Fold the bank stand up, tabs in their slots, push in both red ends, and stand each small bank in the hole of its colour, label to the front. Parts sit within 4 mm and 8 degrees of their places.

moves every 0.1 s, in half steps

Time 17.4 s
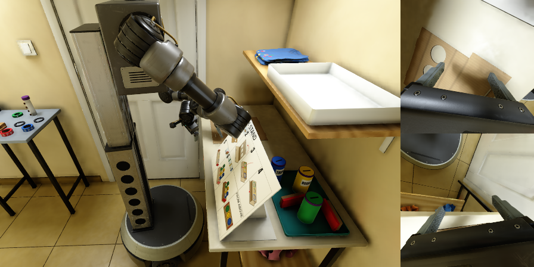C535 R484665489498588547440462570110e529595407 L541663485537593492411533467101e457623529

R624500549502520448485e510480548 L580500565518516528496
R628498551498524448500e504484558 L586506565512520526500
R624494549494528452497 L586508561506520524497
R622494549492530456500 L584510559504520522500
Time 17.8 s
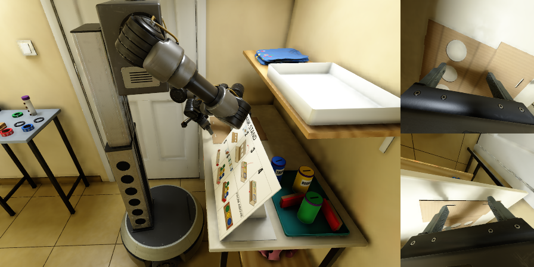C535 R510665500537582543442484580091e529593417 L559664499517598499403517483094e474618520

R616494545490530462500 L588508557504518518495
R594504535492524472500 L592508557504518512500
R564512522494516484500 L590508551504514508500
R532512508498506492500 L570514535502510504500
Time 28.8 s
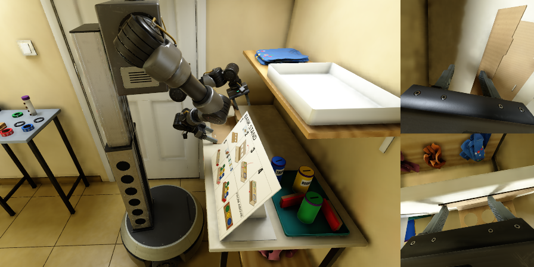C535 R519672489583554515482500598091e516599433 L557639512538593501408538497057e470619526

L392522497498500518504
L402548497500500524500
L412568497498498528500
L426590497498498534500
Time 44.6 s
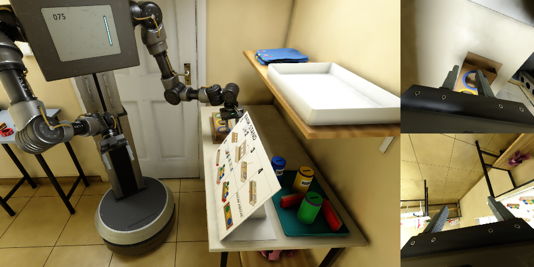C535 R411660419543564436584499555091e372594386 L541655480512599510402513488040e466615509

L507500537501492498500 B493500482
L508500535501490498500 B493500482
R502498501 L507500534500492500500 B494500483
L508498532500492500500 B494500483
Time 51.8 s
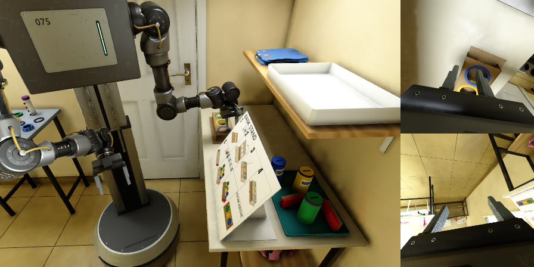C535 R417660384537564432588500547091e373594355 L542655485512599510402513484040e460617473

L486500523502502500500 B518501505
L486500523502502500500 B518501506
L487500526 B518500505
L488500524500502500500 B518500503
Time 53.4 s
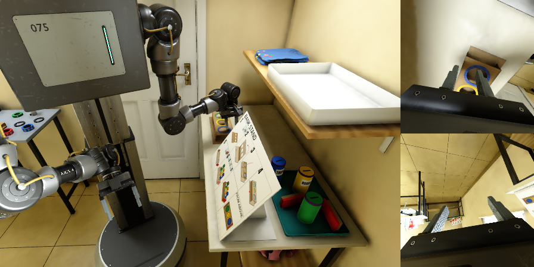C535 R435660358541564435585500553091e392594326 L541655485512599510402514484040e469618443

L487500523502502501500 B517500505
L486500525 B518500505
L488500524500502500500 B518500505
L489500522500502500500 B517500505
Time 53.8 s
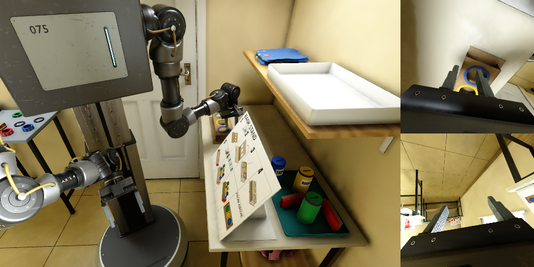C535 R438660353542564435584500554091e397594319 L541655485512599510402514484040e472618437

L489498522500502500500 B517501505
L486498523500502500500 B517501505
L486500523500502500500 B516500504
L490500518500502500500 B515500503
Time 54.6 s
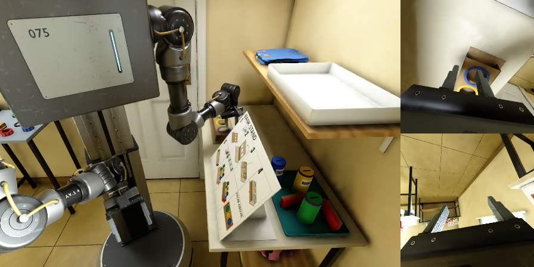C535 R447660341543564436583500556091e406594307 L542655485512599510402514484040e482618426

L489500519500502500500 B514500504
L489500519 B514500505
L489500519500502500500 B514500504
L489500517 B514500504
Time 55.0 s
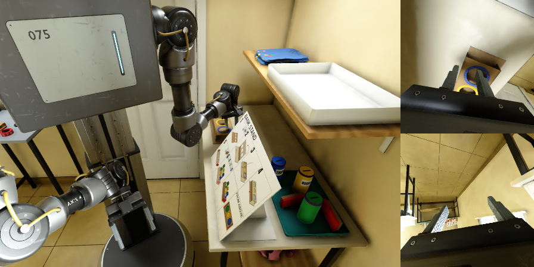C535 R451660336544564437582500557091e411594302 L541655485512599510402514484040e486618421

L490500515502502501500 B513500504
L489498517 B513500504
L489498517500502500500 B512500503
L492500516 B512500503
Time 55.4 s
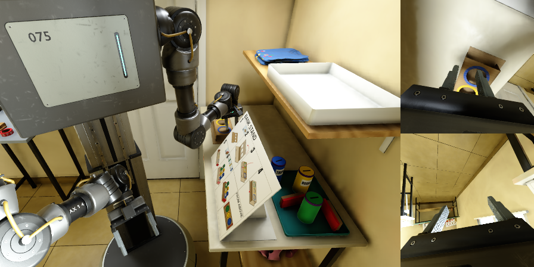C535 R455660331545564437582500558091e414594297 L541655485512599510402514484040e489618418

L492500514500502500500 B511500503
L492500516 B511500504
L492500514 B511500503
L492500514500502500500 B510500503
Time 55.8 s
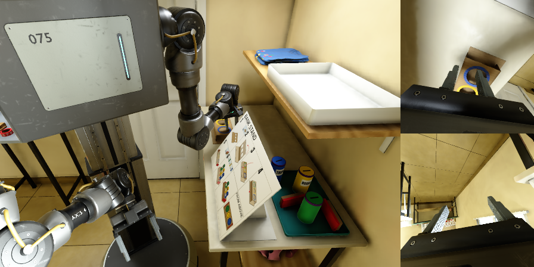C535 R458660328545564438581500559091e418594293 L541655485512599510402514484040e493618416

R498500499 L493500512 B510500503
L493500512 B509500503
L494500510 B509500502
L494498510 B508500502
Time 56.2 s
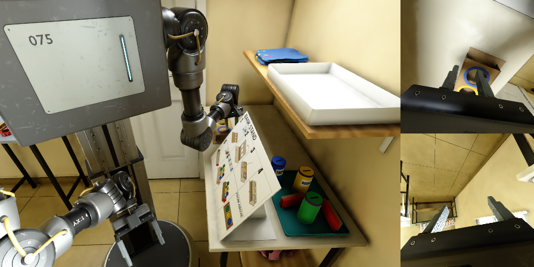C535 R460660325546564438581500559091e421594289 L541655484512599510402514484040e496618414

L494498510500502500500 B508500502
L496500509 B507500502
R500500500500502500500 L496500509 B507500502
L494500509 B506500502
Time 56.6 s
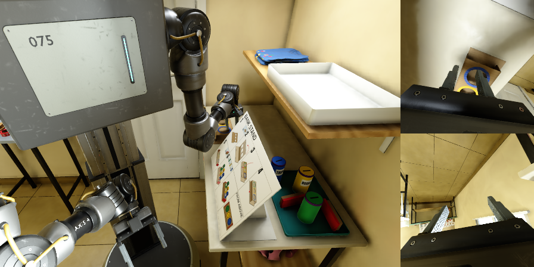C535 R462660322546564438580500560091e423594287 L542655484512599510402514485040e499618412

L495500507 B505500502
L496500505 B505500502
L498500506500502500500 B505500501
R498500499 L498500506 B504500501
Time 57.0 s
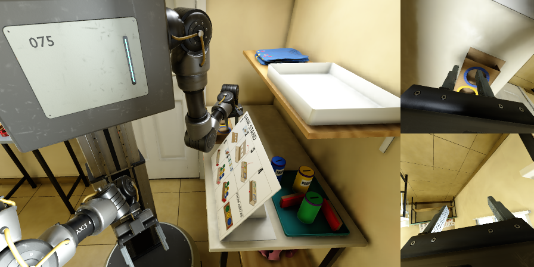C535 R464660320546564438580500559091e424594285 L542655484512599510402514484040e500617411

B503500501
L498500504 B503500501
B503500500
R498498499 L497498501
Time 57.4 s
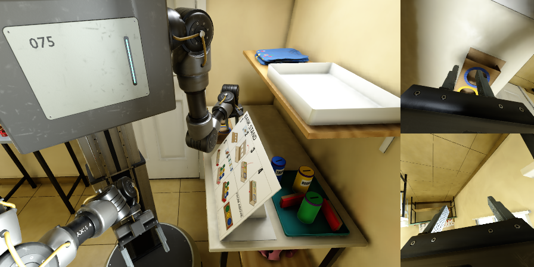C535 R464660319546564438580500560091e425594284 L542655484512599510402514485040e501617411

B501500500
hold
R500500500
hold
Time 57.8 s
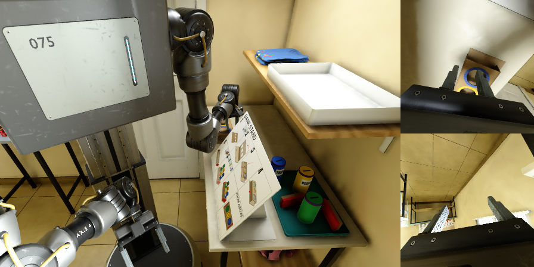C535 R464660319546564438580500560091e425594283 L542655484512599510402514485040e501617410

hold
L519490495
L534484490
L531484493
hold
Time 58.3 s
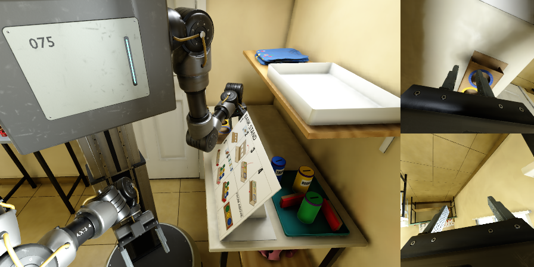C535 R464660319546564438580500560091e425594283 L546653483512599510402514485040e501617412

hold
hold
hold
B492500505
B479500514
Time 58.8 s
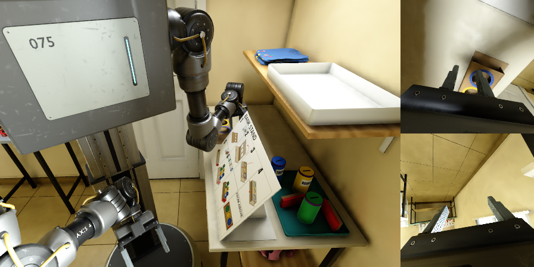C535 R464660319546564439580500560091e425594284 L546652483512599511402514484040e501617414

B464499523
B453499531
L493502510 B444498536
B441498538
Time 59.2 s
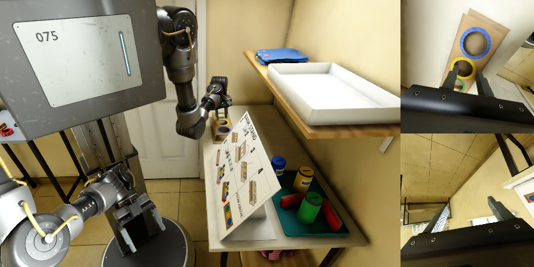C535 R460660335551564442576500565091e423594299 L530652505511599511404514477040e487617435

B442498537
B447498533
B455499528
B468499519
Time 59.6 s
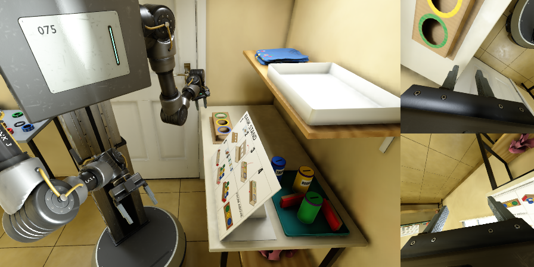C535 R449660360557564448567500574091e418594318 L499653537510599512407514466040e468617459

B484500510
L506498492
hold
hold
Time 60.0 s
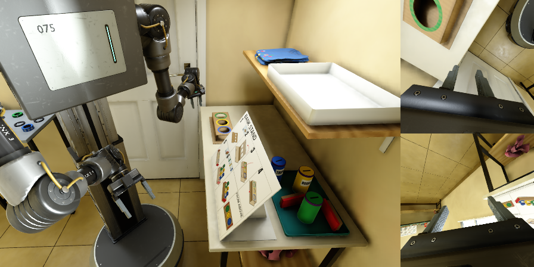C535 R448660364558564449566500575091e417594321 L494652541510599512407514465040e465617463

hold
hold
hold
hold
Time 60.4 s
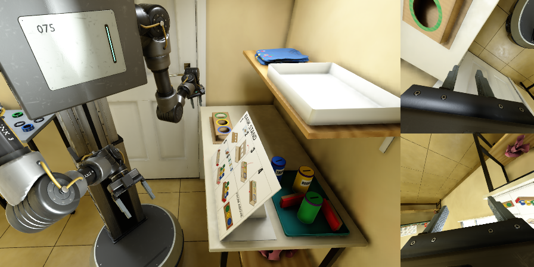C535 R447660364558564449566500575091e417594321 L494652541510599512407514465040e464617463

hold
hold
hold
L502500497500502500513
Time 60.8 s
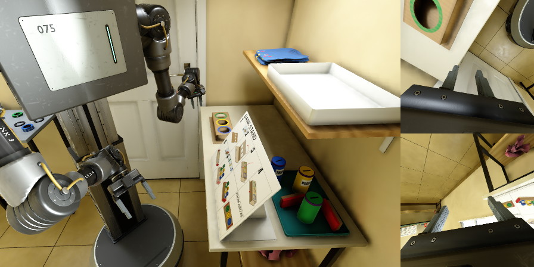C535 R448660364558564449566500575091e417594321 L494652541510599513407514465040e464617463

L522500479503508499500
L548502455507516500531
L570506434511526498500
L582512423513532499520
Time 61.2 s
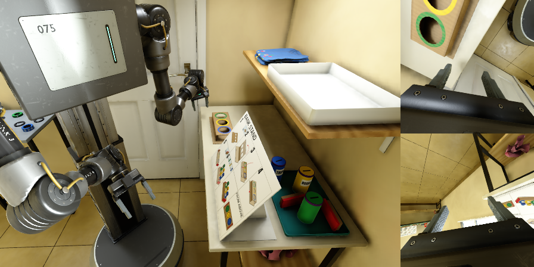C535 R448660364558564449566500575091e417594321 L502653534511598516405515474071e462618458

L590512419512534496500
L593510421513536495511
L601504424515540493500
L604498426516544494507
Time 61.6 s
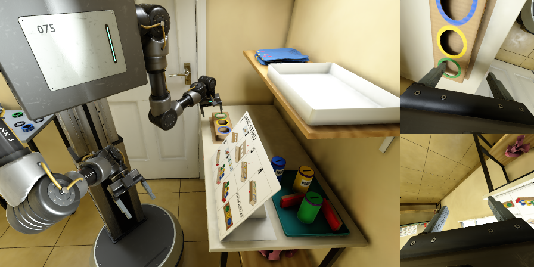C535 R448660364558564449566500575091e417594321 L517655520517596520402518496096e457618453

L607492433516548491500
L609488437514552490503
L612484439515554489500
L615480439516554487503
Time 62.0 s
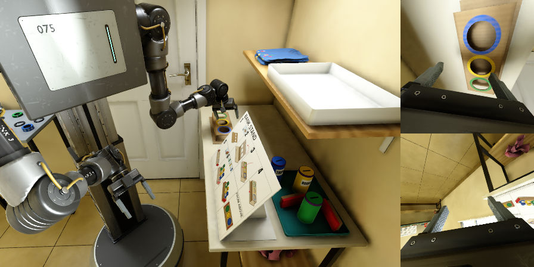C535 R448660364558564449566500575091e417594321 L541653505530592523409522534106e458618456

L617480440515556486500
L616476441513556485500
L616474441511558484500e578494461
L616472441510558482500e586490457
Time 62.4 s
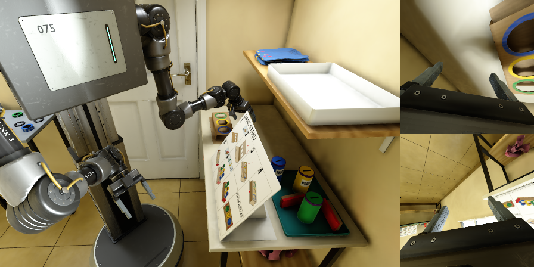C535 R448660364558564449566500575091e417594321 L563649494547587517430524568109e469618453

L615472443508558481500e593484453
L613472442508560481500e601476456
L611472438506562480500
L608472431505564482500
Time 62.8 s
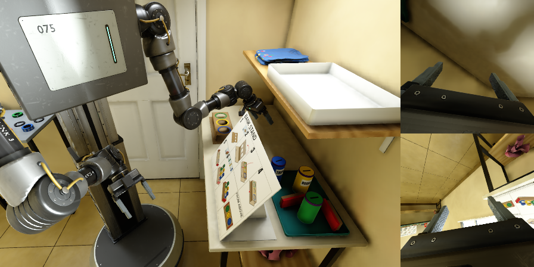C535 R448660364558564449566500575091e417594321 L586644482560580499466526590109e488613445

L603472425504566483500
L594474419504566483500
L583478414503568485500
L572482409504568488500
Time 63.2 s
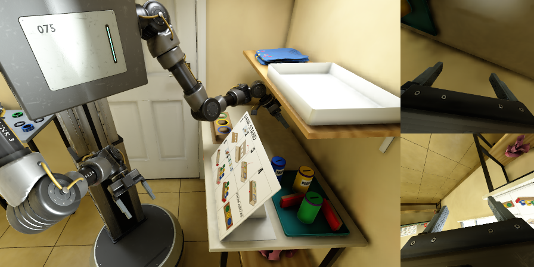C535 R448660364558564449566500575091e417594321 L603639469564574477506525597109e507605447

L560486403506570492500
L544492397507570493500
L528496393509570494500
L512500387512568494500
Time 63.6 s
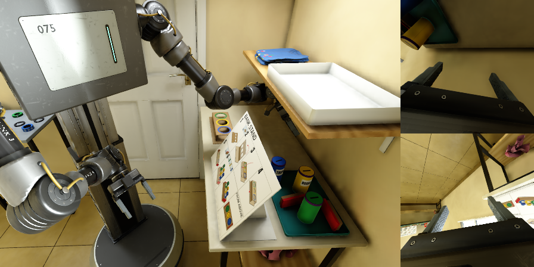C535 R448660364558564449566500575091e417594321 L614637449551572453551519584109e521595454

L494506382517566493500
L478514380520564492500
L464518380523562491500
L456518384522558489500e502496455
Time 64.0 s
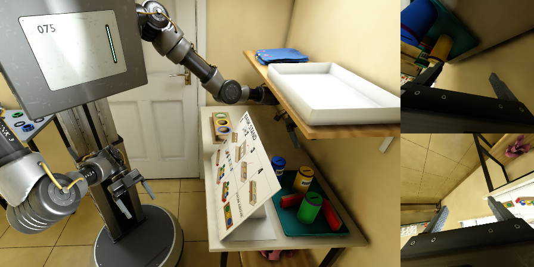C535 R448660364558564449566500575091e417594321 L613638426532575443583507555109e527589452

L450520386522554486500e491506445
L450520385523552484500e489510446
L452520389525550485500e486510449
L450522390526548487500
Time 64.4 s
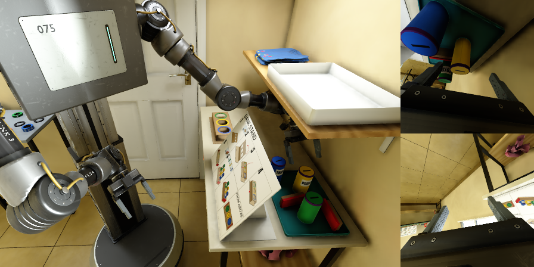C535 R448660364558564449566500575091e417594321 L602643401517583447598491517109e525591442

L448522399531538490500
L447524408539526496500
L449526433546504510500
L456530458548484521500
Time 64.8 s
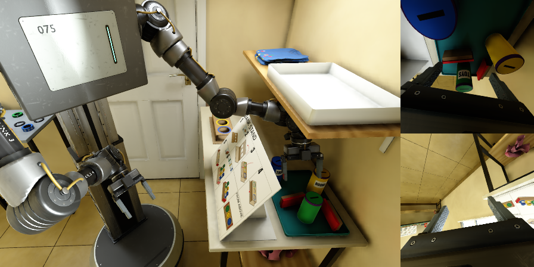C535 R448660364558564449566500575091e417594321 L592648384510594467599488496109e522591431

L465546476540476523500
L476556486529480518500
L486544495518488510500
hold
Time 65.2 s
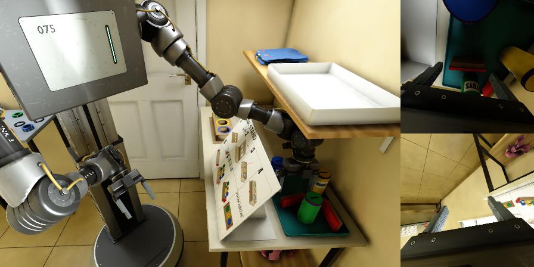C535 R448660364558564449566500575091e417594321 L587656380501599488600500507109e525586425

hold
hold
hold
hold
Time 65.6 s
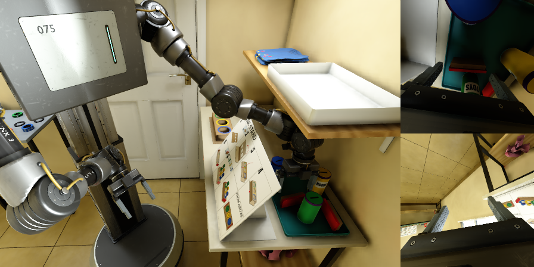C535 R448660364558564449566500575091e417594321 L587657380501599490600500509109e525586425

hold
L500494493502490497500
L501488484508478491500
L504488473515464486500
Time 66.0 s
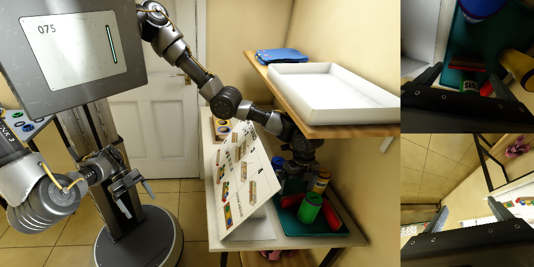C535 R448660364558564449566500575091e417594321 L587656378505600493598496518109e524587424

L506496467517460483500
L519508465512472482500
L530518467507488483500
L530524477498506492500
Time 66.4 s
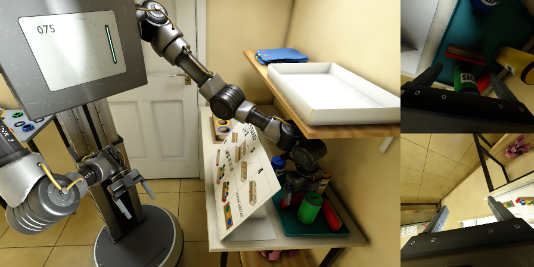C535 R447660364558564449566500575091e417594321 L591657373516599502593484533109e524584418

L514526483490518500500
L491524489480524511500
L470518494478524519500
L467504506479518520500
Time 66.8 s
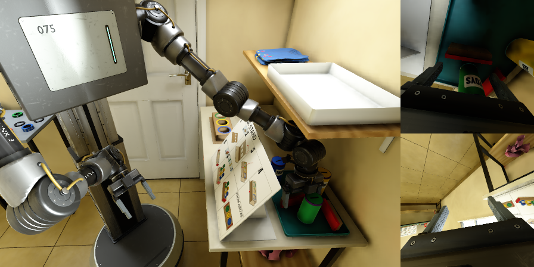C535 R448660364558564449566500575091e417594321 L589662370508599489598494520109e527580418

L475482515485510514500
L491460528492498509500
L501450534499490504500
L506474531502490501500
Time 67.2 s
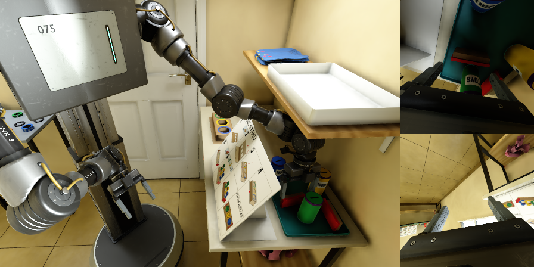C535 R448660364558564449566500575091e417594321 L587655375503599484598500521109e525585423

L506506519502492501500
L503520509
hold
hold
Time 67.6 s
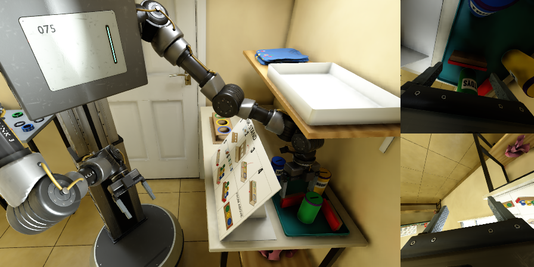C535 R448660364558564449566500575091e417594321 L588657377503599485597501524109e526585425

hold
hold
hold
hold
L501526496
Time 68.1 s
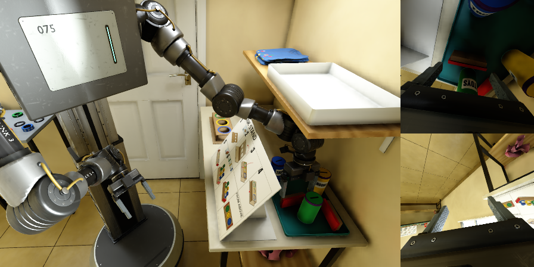C535 R448660364558564449566500575091e417594321 L588657377503599485597501524109e526585425

L500550493
L500558493
L503544495498500499497
L501526498
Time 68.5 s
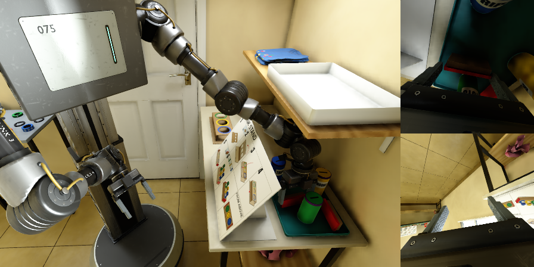C535 R448660364558564449566500575091e417594321 L588666376503599484597501524109e528581421

L500510500
L500500500501500498497
hold
L500500500500500500497
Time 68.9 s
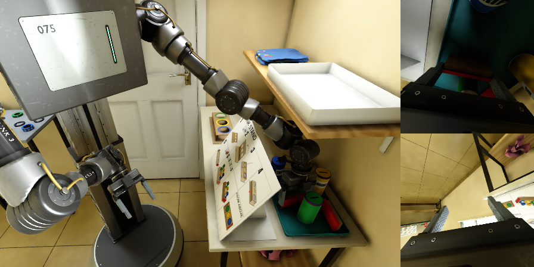C535 R448660364558564449566500575091e417594321 L588668376504599485597500524103e528580421

hold
hold
L500496500
L503476499499504494497
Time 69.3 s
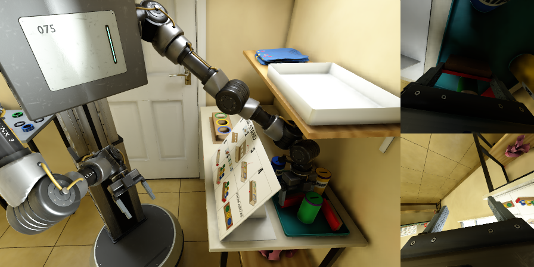C535 R448660364558564449566500575091e417594321 L588668376503599484597501524102e529580421

L509454501496510488500
L519444508490522479500
L528444512483534469500
L535444512476544461500
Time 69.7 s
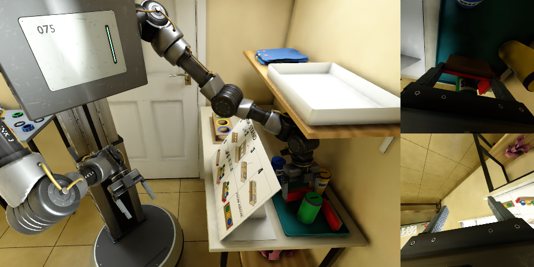C535 R448660364558564449566500575091e417594321 L592658376514596477599488511101e525588430

L536442511472546459500
L539438510466548462500
L536438511459546464500
L534436514453544470500
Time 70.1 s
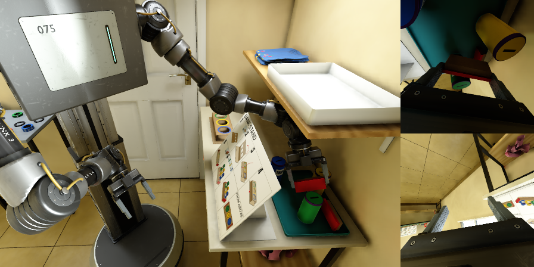C535 R448660364558564449566500575091e417594321 L599646379527583451592462486101e524592443

L529436522448540476500
L520436538449530486500
L506440555449520496500
L487450576457504507500
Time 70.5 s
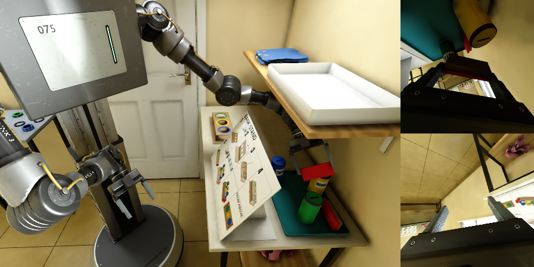C535 R448660364558564449566500575091e417594321 L603635385521559422583447483101e529587453

L473460596463490516500
L459478608472480520500e437546588
L452488612476472520500e415552602
L444500610482468522500e395556603
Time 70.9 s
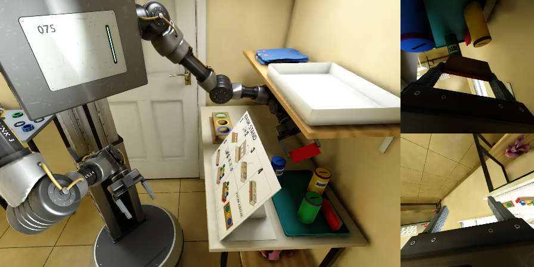C535 R448660364558564449566500575091e417594321 L597629405525545414589455503101e519594470

L441504610485464521500e385550596
L439508609486462520500e381546578
L440510609488462518500e379540560
L438514608489464516500e383534546
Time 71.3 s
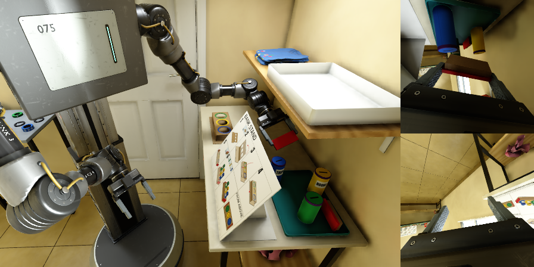C535 R448660364558564449566500575091e417594321 L585630426540542418591468528101e497603485

L437516609493468514500e391526539
L435518608498474513500
L433518607507480515500
L433520604521492515500e434468581
